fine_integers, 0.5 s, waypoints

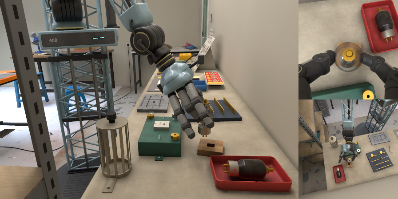R 669 484 120, 27 54 -80, 90 -44 1, 40, tips 0 -33 175, 30 96 176, 0 30 177, -30 95 176. Base. Camera 1281 264 380, -95 9 -31, 11 99 -5
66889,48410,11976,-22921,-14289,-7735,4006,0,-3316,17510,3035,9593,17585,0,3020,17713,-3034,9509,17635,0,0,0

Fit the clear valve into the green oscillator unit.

65521,45964,13252,-20092,-17073,-6780,2554,0,-187,16326,3034,9563,17581,0,-1486,15611,-3034,9492,17647,4,0,0
